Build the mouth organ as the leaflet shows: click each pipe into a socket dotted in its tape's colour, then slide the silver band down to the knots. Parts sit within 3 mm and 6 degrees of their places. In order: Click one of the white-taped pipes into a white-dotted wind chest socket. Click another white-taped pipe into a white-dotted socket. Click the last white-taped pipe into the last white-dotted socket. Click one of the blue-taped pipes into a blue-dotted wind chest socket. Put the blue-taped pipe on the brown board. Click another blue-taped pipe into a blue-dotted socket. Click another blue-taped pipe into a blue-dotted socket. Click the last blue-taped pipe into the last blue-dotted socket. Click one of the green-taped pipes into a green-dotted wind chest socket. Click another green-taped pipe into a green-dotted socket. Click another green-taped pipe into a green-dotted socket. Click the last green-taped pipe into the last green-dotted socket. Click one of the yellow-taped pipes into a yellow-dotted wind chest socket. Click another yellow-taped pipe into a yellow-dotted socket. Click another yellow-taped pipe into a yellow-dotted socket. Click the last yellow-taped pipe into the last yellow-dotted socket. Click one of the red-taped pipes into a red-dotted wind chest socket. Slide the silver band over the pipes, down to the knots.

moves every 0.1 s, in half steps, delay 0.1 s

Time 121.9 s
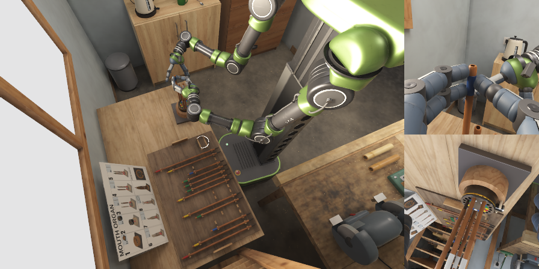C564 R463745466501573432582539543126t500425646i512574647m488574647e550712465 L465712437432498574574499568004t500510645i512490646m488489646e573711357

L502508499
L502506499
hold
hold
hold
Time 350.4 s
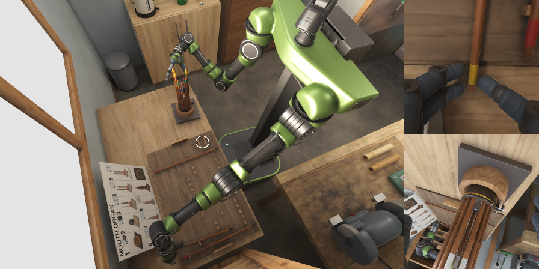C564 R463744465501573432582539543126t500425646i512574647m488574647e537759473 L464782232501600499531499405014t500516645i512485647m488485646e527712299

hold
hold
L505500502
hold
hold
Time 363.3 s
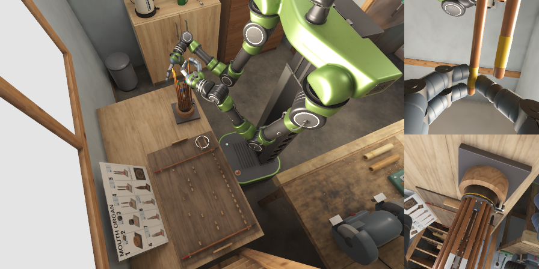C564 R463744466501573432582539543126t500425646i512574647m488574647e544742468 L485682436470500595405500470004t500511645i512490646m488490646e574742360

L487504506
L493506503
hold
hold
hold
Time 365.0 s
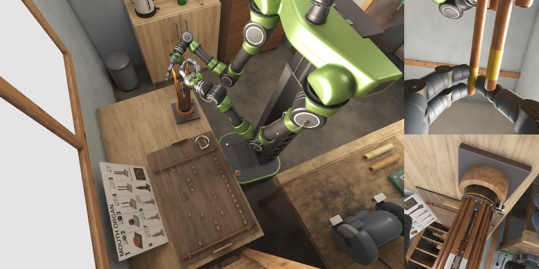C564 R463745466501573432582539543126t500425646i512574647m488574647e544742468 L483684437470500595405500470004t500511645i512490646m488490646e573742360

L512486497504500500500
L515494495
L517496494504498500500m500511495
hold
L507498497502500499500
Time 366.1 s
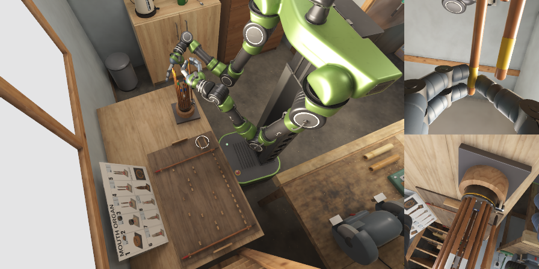C564 R463744466501573432582539543126t500425646i512574647m488574647e544742468 L485682436470498595405502470004t500511645i512490646m488490646e575742360

L479500488
L482500491
L489504492
L496506495
L501504497
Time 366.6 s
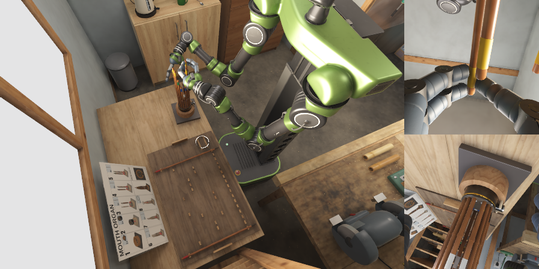C564 R463745466501573432582539543126t500425646i512574647m488574647e544742468 L481683434470498595405502470004t500511645i512490646m488490646e573742360

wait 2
L502500499
hold
L502504499
L504506498
L504506498
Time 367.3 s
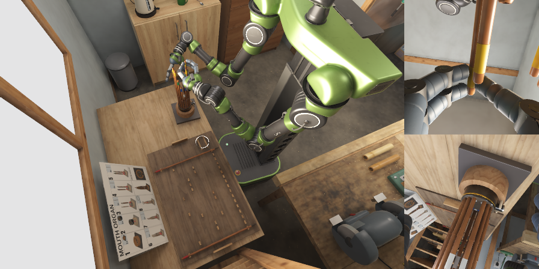C564 R463744466501573432582539543126t500425646i512574647m488574647e544742468 L481684435470498595405502470004t500511645i512490646m488490646e574742359

hold
hold
hold
L503510501
L503520501
L501528502
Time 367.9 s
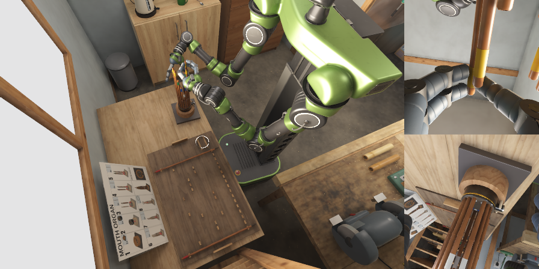C564 R463744466501573432582539543126t500425646i512574647m488574647e544742468 L481686435470498595405502470004t500511645i512490646m488490646e575742359

L501528502
L501522502497500499500
L503514501
L502508499
hold
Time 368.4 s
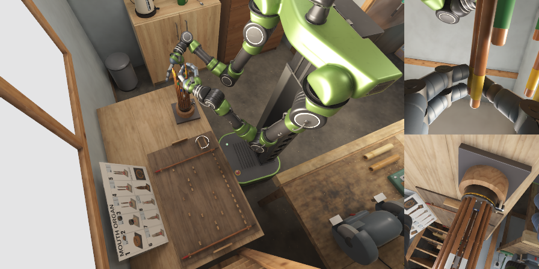C564 R463744466501573432582539543126t500425646i512574647m488574647e544742468 L481690435470499595405502470004t500511645i512490646m488490646e577743358

hold
Lt500490496i500509496m500509496
L502498499t500497499i500503499m500503499
L502496499t500501500i500499500m500499500
L503492501497500499500t500502500i500498500m500498500
L503478501485500496500t500503500i500497500m500497500
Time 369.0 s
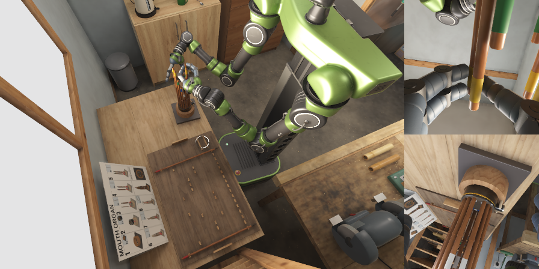C564 R463745466501573432582539543126t500425646i512574647m488574647e544742468 L480691435470500595405502470007t500513645i512489647m488488647e576743358

L504462503471500492500t500504500i500496500m500496500
L502446504459500489500t500504500i500496500m500496500
L500442504454500487500t500503500i500496500
L494444501451500486500m500498500
L488454497452500488500t500501500
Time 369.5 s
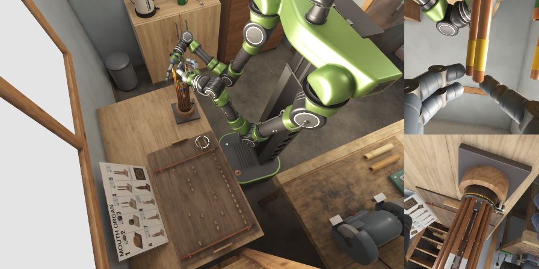C564 R463744466501573432582539543126t500425646i512574647m488574647e544742468 L480682436470526592405501469017t500517645i512484647m488484646e560736367

L483470493464502491500
L482486491479502493500
L488500490489500496500
L495510494
L501520497
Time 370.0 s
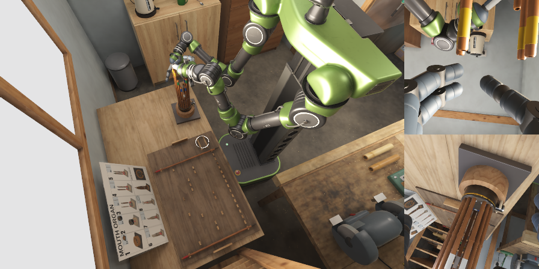C564 R463744466501573432582539543126t500425646i512574647m488574647e544742468 L476680435473542586405500470018t500518645i512483647m488483647e550730372

L502528499
L502530499
L504526498
L501526497
L499520498i500497502
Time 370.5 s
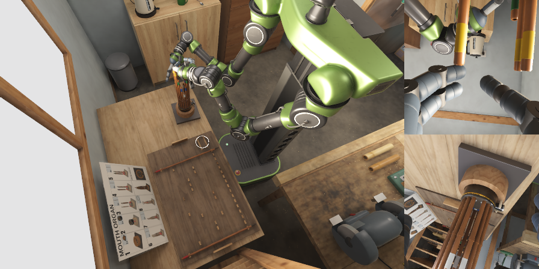C564 R463744466501573432582539543126t500425646i512574647m488574647e544742468 L477683435472541587405500469016t500518645i512486645m488483647e552731370

L497500499i500496503
L497480499i500495503
L500476500i500494503
hold
Li500499500
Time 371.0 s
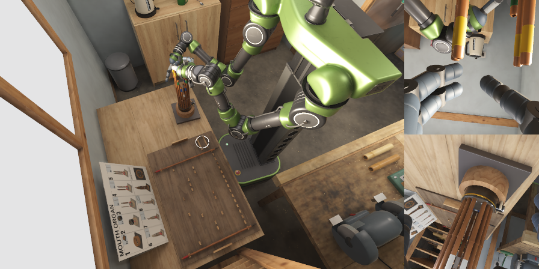C564 R462745466501573432582538543126t500425646i512574647m488574647e544742468 L476681435473543586405500469019t500518645i512481648m488483647e550730372

Li500502499
hold
hold
L504494485t500498499i500503499m500502499
L507490468t500493498i500506498m500505498
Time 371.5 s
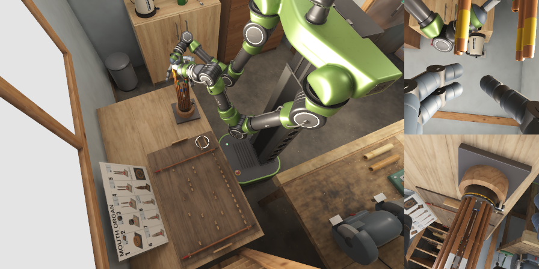C564 R463744466501573432582539543126t500425646i512574647m488574647e544742468 L476680435472542586405500469017t500518645i512483647m488484646e549729372

L510492442t500497499i500503499m500502499
L512500419t500494498i500505498m500505499
L511512395497494495500t500503501i500498501m500498501
L511524377495488489500
L511532368493482486500t500504502
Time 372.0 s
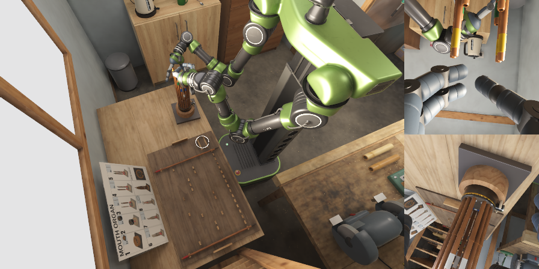C564 R463744466501573432582539543126t500425646i512574647m488574647e544742468 L478681418471544585406502467012t500515644i512486646m488486646e550732364

L511538363492478484500m500499501
L511544363491476482500
L511546363491476482500
L510550364491476482500
L508550365491476482500
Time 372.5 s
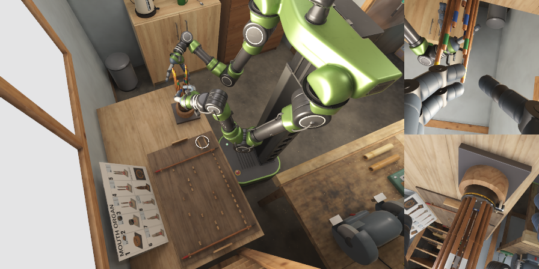C564 R463744466501573432582539543126t500425646i512574647m488574647e544742468 L479690391464552577413510452015t500516646i512485646m488485647e554735352

L508552365490476480500
L508552365490476480500
L509554367490476480500
L507556368490476480500
L507558368490476480500
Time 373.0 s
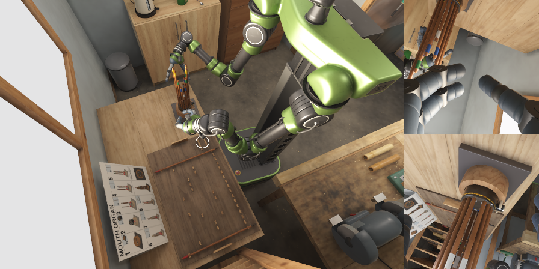C564 R463744466501573432582539543126t500425646i512574647m488574647e544742468 L479701363459562567424518437015t500516646i512485646m488485647e559737343

L505558369490476480500
L505558369490476480500
L505558369490474480500
L505558369489474481500
L505558369489474481500
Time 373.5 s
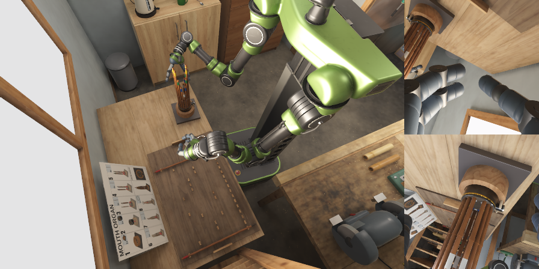C564 R463744466501573432582539543126t500425646i512574647m488574647e544742468 L480713336458571556439523424015t500516646i512485646m488485647e563738336

L505560369489474481500
L506560370490474480500
L506560370490474480500
L504560371490474478500
L504562371488474479500
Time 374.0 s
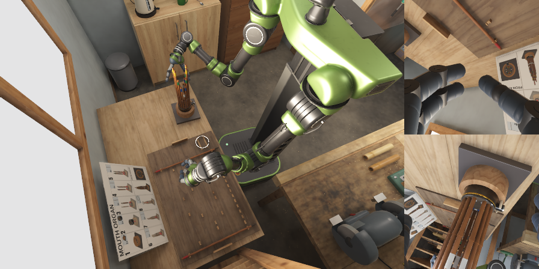C564 R463744465501573432582539543126t500425646i512574647m488574647e544742468 L480726310460580544457525413015t500516646i512485646m488485647e563737330

L502562372488472479500
L504564371488472479500
L503564374488472479500
L503564374488472479500
L503564374488472479500
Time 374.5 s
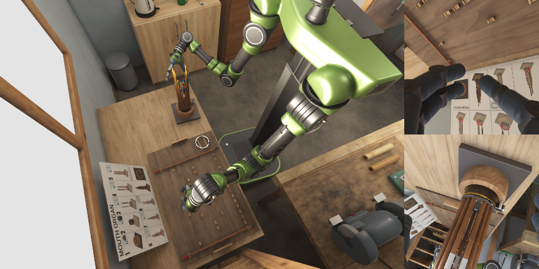C564 R463744465501573432582539543126t500425646i512574647m488574647e544742468 L480739283465589530477523405015t500516646i512485646m488485647e561735324

L503564374490472478500
L501566375490472478500
L501566375488472479500
L500568377487470477500
L501568379487470477500
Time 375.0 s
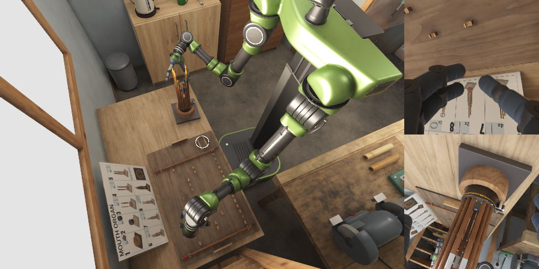C564 R463744465501573432582539543126t500425646i512574647m488574647e544742468 L480753257475595518500518402015t500516646i512485646m488485647e556730315

L500568382486470476500
L499566385486470476500
L499566392486468476500
L499562402487470477500
L499556416488472479500
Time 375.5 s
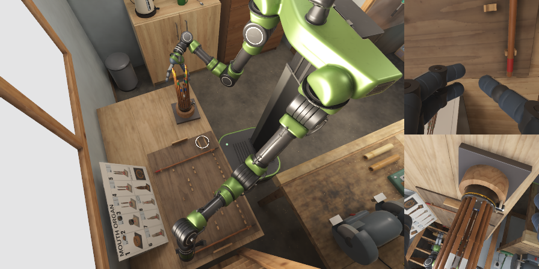C564 R463744465501573432582539543126t500425646i512574647m488574647e545742468 L480767234489599507523509403015t500516646i512485646m488485647e547718305

L499544438487476482500
L500534458489480486500
L499524476490484489500
L499514489494488492500
hold
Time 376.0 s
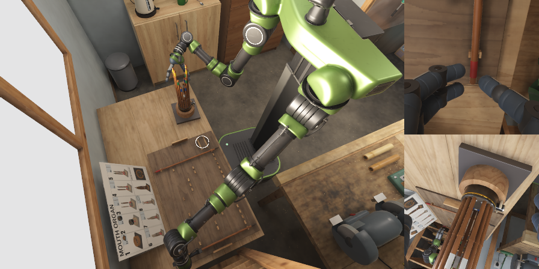C564 R463744465501573432582539543126t500425646i512574647m488574647e545742468 L480775225499600499537500407015t500516646i512485646m488485647e539705298

hold
hold
L503498501
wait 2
L499510498499498498500
L497520499499496498500
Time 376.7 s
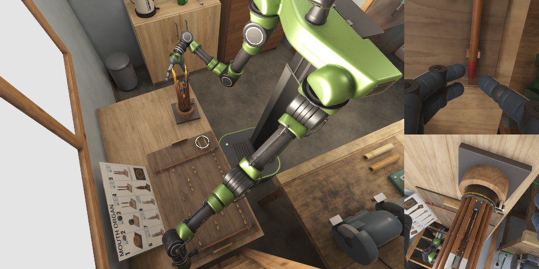C564 R463744465501573432582539543126t500425646i512574647m488574647e545742468 L480775224500600498538498408015t500516646i512485646m488485647e537703297

L497528499
L500528500
L503522501e476438478
L505514502e481450483
L506506504e488468490
